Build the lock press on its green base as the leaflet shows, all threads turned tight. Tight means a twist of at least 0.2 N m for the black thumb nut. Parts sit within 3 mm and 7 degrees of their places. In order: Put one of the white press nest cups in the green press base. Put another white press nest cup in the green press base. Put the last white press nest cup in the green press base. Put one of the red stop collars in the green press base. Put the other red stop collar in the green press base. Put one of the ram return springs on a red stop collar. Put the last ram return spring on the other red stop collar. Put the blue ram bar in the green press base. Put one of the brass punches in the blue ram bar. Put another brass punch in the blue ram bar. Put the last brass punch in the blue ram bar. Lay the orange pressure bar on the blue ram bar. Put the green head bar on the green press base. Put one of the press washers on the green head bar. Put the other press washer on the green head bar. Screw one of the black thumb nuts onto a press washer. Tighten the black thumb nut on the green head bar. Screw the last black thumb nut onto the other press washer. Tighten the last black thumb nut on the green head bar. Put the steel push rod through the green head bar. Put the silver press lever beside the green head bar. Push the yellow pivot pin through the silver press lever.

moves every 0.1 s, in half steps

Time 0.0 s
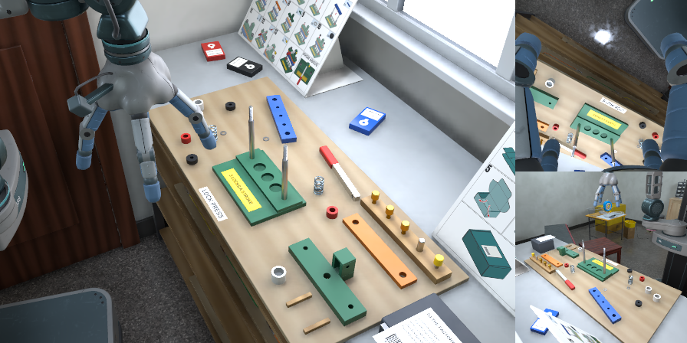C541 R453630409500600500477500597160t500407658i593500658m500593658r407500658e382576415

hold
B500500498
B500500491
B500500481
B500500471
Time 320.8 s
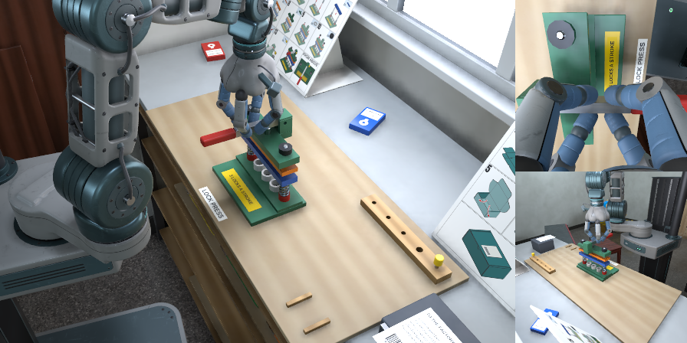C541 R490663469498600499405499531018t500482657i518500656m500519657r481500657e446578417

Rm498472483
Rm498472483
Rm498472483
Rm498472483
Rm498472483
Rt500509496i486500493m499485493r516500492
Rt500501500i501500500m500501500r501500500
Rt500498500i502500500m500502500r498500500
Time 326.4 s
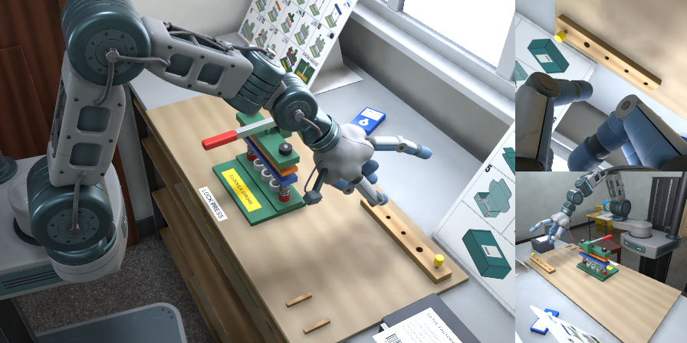C541 R549671429563577509486499599033t500474657i476500599m500526657r395500651e450581404

R577530448499546469500r497500499
R577530451496546469500r497500499
R579532453494544471500r498500499
R576532456493542472500
R561538463492534476500
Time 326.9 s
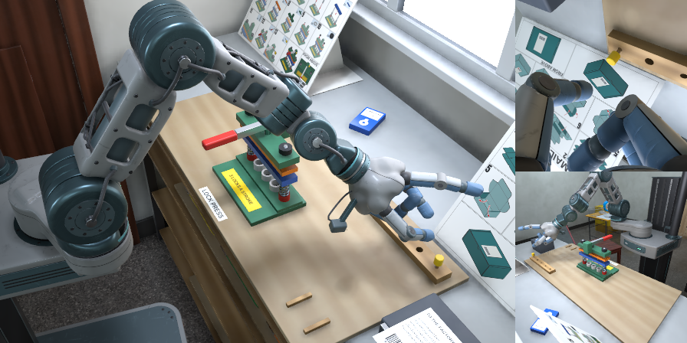C541 R569679415578559479526500597033t500474657i477500598m500526657r391500649e469592416

R536552479495522485500
R515552492497512492500
R504542498
R500524503
R499510501
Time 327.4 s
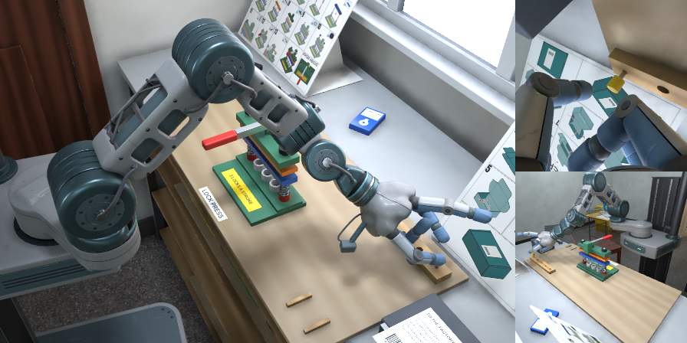C541 R574689412579553470536500593033t500474657i477500598m500526657r391500649e479602424

R500502500
hold
hold
R500514500
R499526499500498500500
R501532499
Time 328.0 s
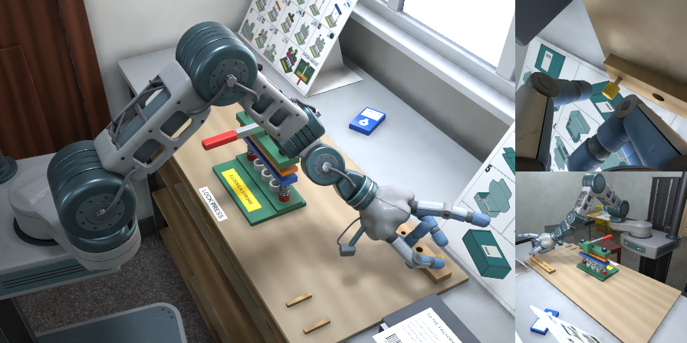C541 R574692412580553470535500594033t500474657i477500598m500526657r391500649e480604424

R500526497
R500516500
hold
hold
hold
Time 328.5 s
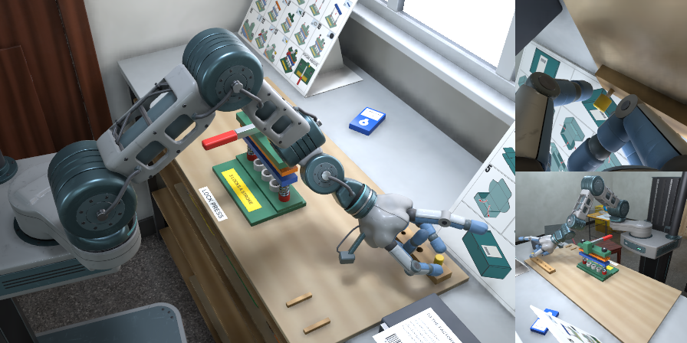C541 R574696411580553470535500594033t500474657i477500598m500526657r391500649e482606425

Rt500509501m500494501
hold
Rt500508500
Rm500494500
Rm500494500
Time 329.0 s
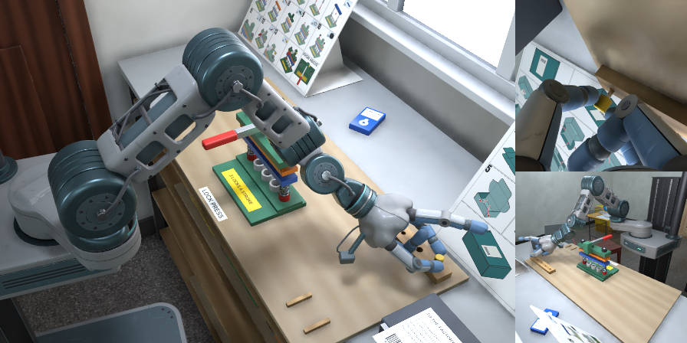C541 R574696411580553470535500594016t500483658i477500598m500519658r391500649e482606425

Rm500493499
Rm500492498
Rt500501499m500492497
Rt500503499m500491497
Rt500505498m500491497
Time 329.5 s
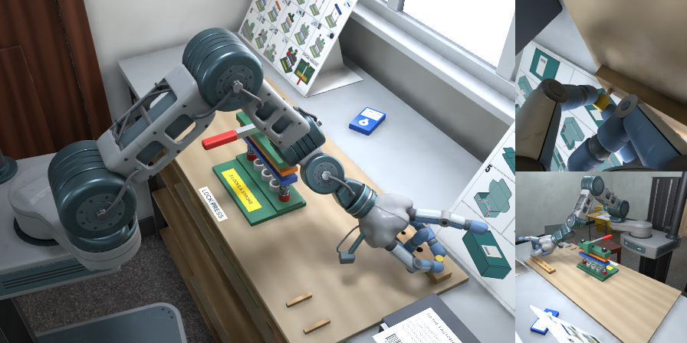C541 R574696411580553470535500594012t500482658i477500598m500513658r391500649e482606425

Rt500507498
Rt500508497
Rt500510496
hold
Re510492509
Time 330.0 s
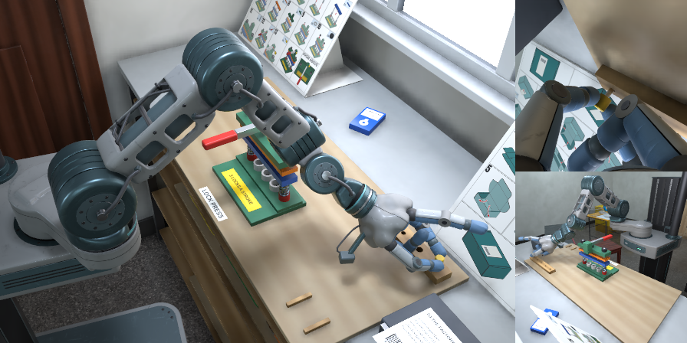C541 R574696411580553470535500594011t500485658i477500598m500515659r391500649e482606425

Re518486516
Re524482522
Re524482522
Re524484524
Re518488519
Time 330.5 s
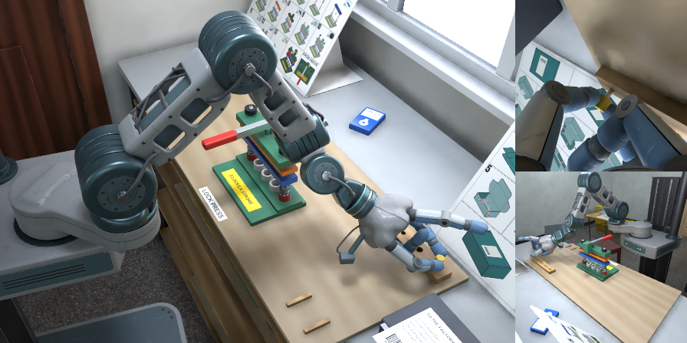C541 R574696411580553470535500594011t500485658i477500598m500515660r391500649e487602430

Re515490516
Re515490516
Re514490518
hold
Re508496512
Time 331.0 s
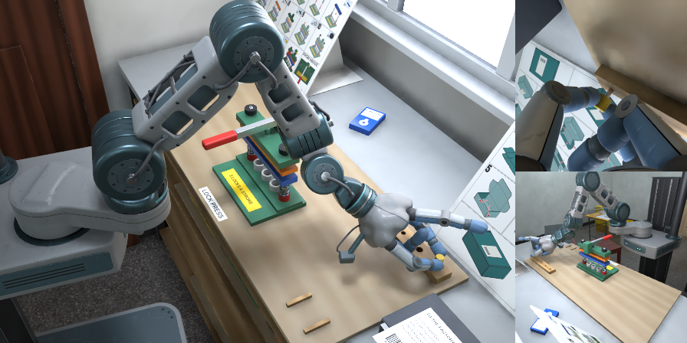C541 R574696411580553470535500594011t500485658i477500598m500515660r391500649e491599434

hold
Re505492515
hold
hold
R500500497e493498510
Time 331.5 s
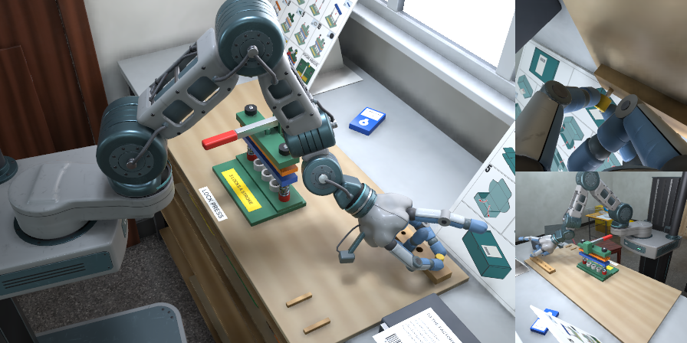C541 R574696411580553470535500594011t500485658i477500598m500515660r391500649e492598436

Re491498513
hold
Re490502508
hold
Re485506511
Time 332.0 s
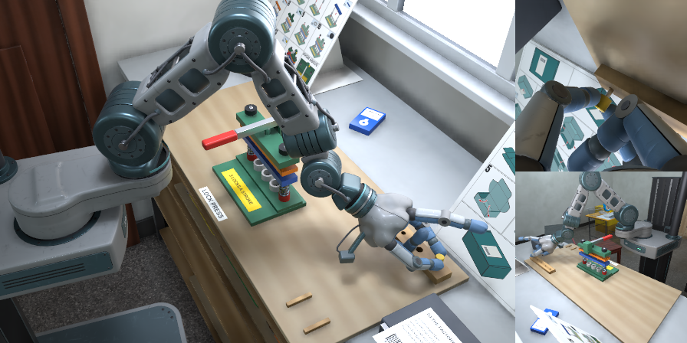C541 R574696412580553470535500594011t500486658i477500598m500516660r391500649e490598439

Re481508512
Re478508512
Re482510511
R500500497e478512512
R499488499e476502511
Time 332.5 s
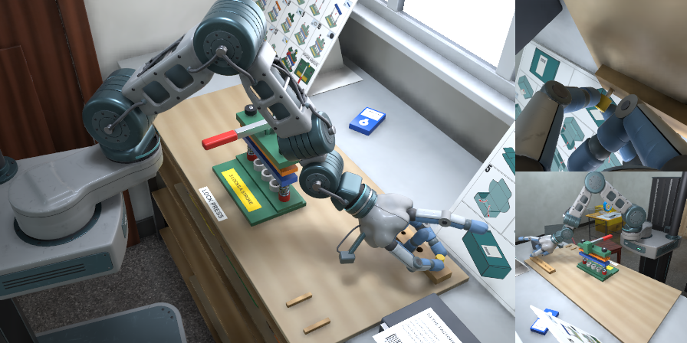C541 R574696412580553470535500594011t500486658i477500598m500516660r391500649e485601442

R499472501e479486508
R494448503500504506500
R486430512502508513500
R469430531507514525500
R453444546513522539500
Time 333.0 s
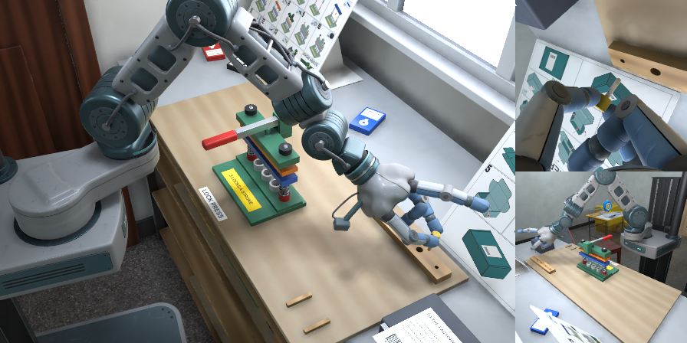C541 R569682416570563467541502591011t500486658i477500598m500516660r391500649e475592448

R444456555518528546500
R439462558518530549500
R439466555521530549500
R439466555523530548500
R439466555526530548500
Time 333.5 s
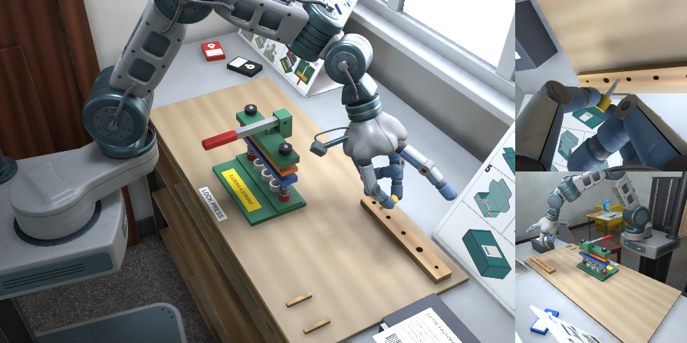C541 R552673430529590469561507579011t500486658i477500598m500516660r391500649e468587457

R440466556528530547500
R439468555530530544500
R440470554532530542500
R450474543527524536500
R467482530521516525500
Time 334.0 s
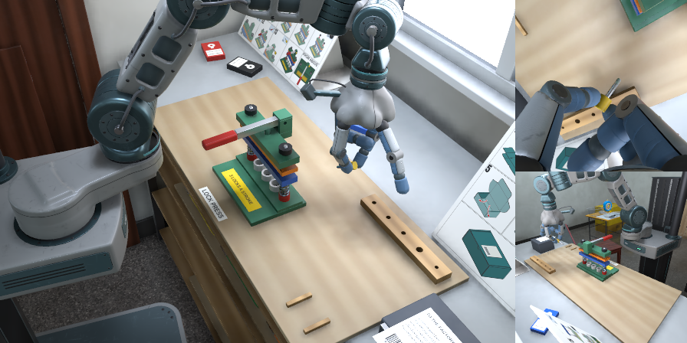C541 R537665444491599490575513565011t500486658i477500598m500516660r391500649e473588455

R475490521516512518500
R478490518515512516500e507518498
R481488521513512515500e508532510
R478488521513510515500
R468488520516512518500
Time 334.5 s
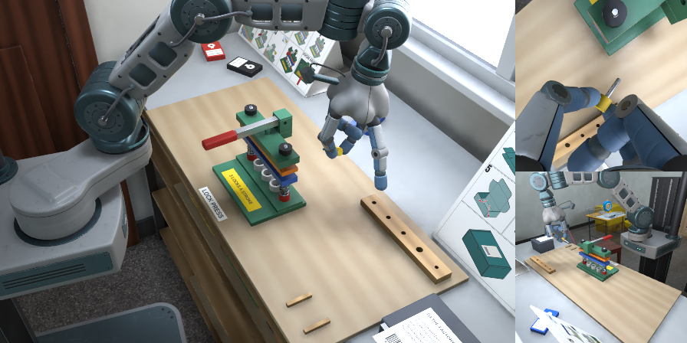C541 R531662450478597504579516559011t500486658i477500598m500516660r391500649e474595457

R461486522521516519500
R465484530525518520500
R463484534526518521500
R461484537526518521500e513498495
R458486537526518521500e515462489
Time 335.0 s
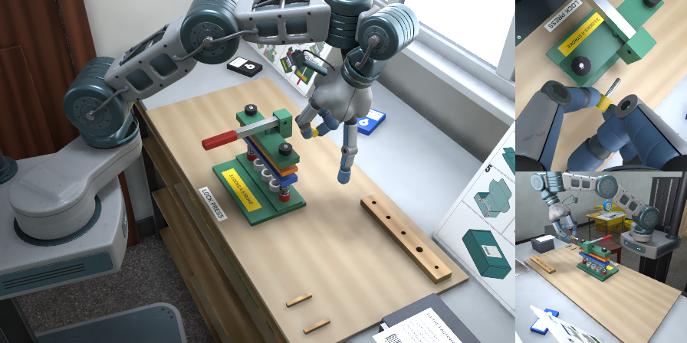C541 R520657459464589529585518550011t500486658i477500598m500516660r391500649e477605458

R462508530521514516500e511466494
R468532520512508511500e503496503
R475536515e499512510
R485528511e499512510
R494516500501500501500
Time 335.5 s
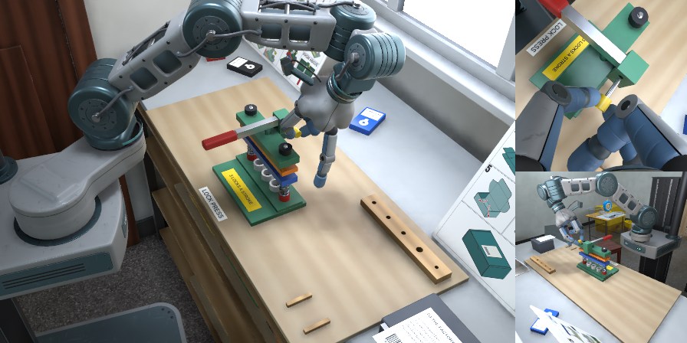C541 R514664463460583538586520547011t500486658i477500598m500516660r391500649e478603459

R499506499
hold
hold
hold
R500500500500502500500
R499500501500504500500
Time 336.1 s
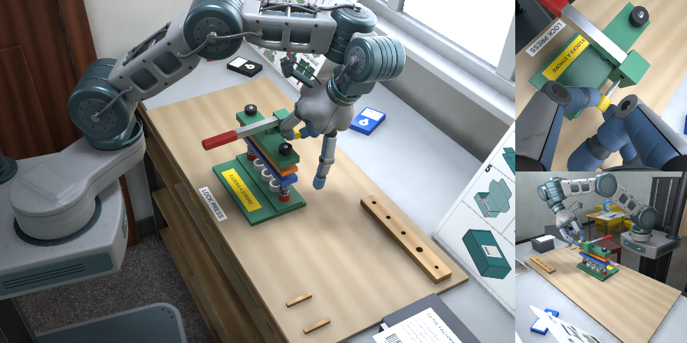C541 R514664463460583539587520546011t500486658i477500598m500516660r391500649e478604459

R497500500500506500500
R497500500500506500500
R497500500500506500500
R497500503500504500500
R496500504
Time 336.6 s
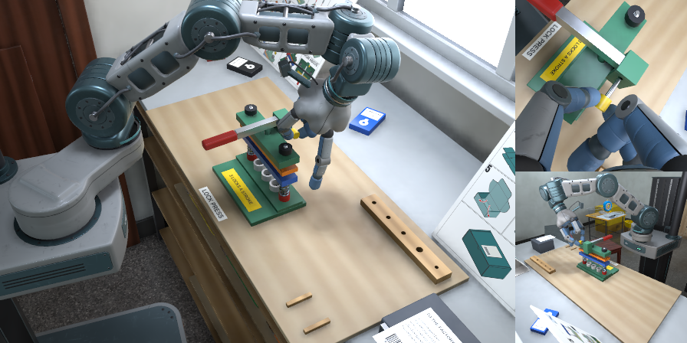C541 R513664464462583541589520542011t500486658i477500598m500516660r391500649e477604459

R497500506500502500500
R497500506
R497498506
R496498507
R495500509
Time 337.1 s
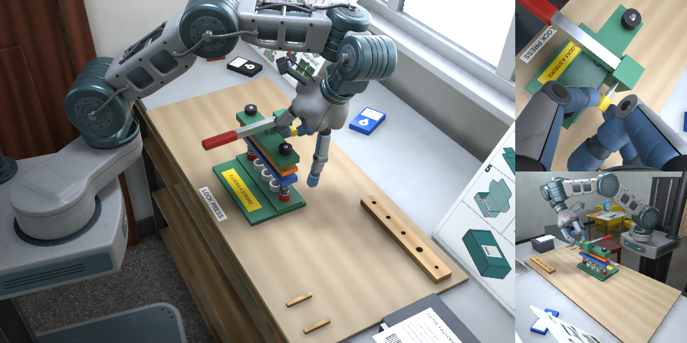C541 R512664466463583541589520541011t500486658i477500598m500516660r391500649e476604460

R495500509
R495500509
R495500509
R495500512
R495500512
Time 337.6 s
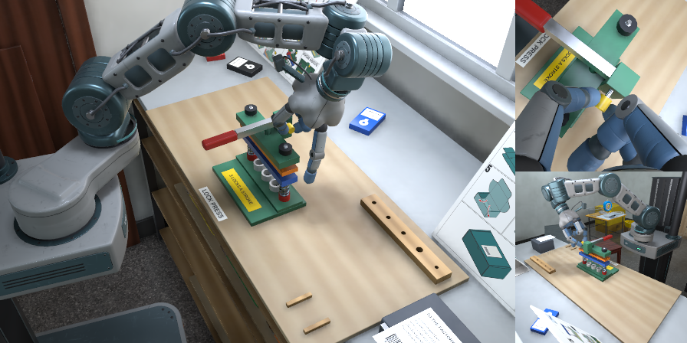C541 R511664468463583541589520541011t500486658i477500598m500516660r391500649e475604462

R495500509
R495500509e502494504
R495500509e502494504
R497500506e500496503
Re499500501
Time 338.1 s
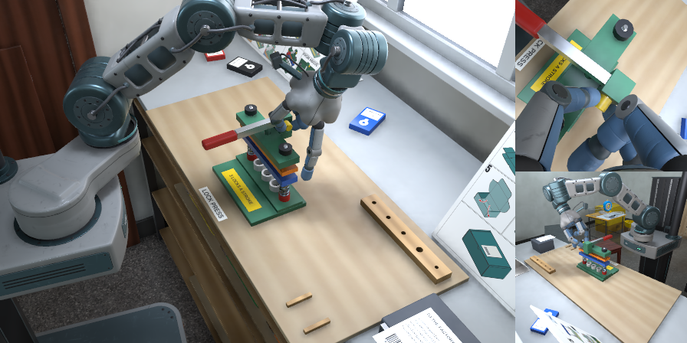C541 R510664470463583541589520541011t500486658i477500598m500516660r391500649e475603463

hold
hold
hold
Rt500492498m500506500
hold
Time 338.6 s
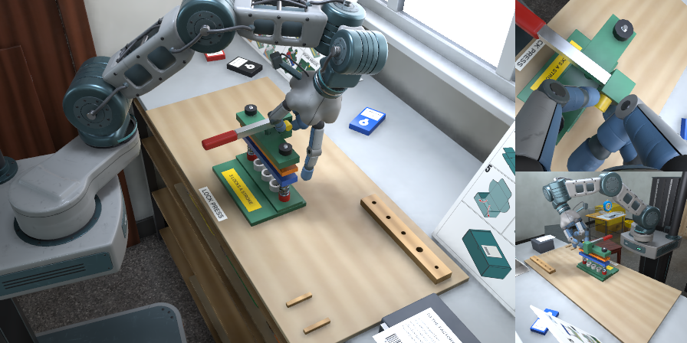C541 R510664470463583541589520541016t500482656i477500598m500517659r391500649e475603463

Rt500492498
Rt500494501m500504500
Rt500498502m500502499
Rt500501502
Rm500500498
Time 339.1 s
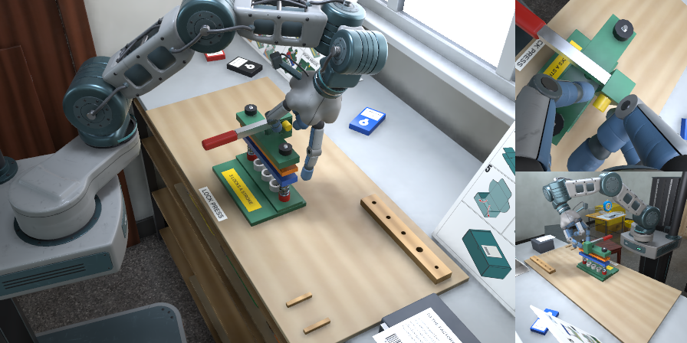C541 R510664470463583541589520541026t500477657i477500598m500522659r391500649e475603463

hold
hold
R504490496e507486493
R509478490e515472484
R518466481499500499500e524458471
R519458477e522454461
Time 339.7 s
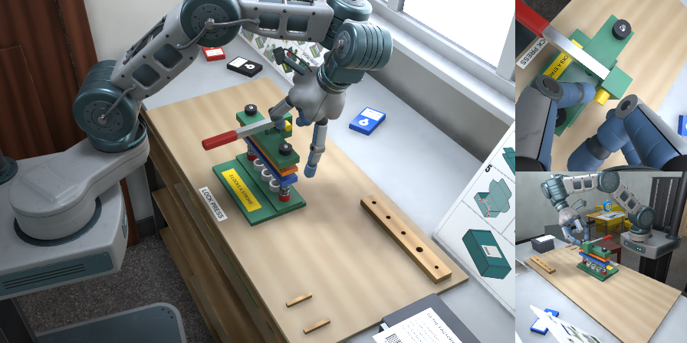C541 R512660468463584541589520541025t500478657i477500598m500522657r391500649e477598460

R513468480497498500500e511468470
R504484490
R499496501500500500500
hold
hold
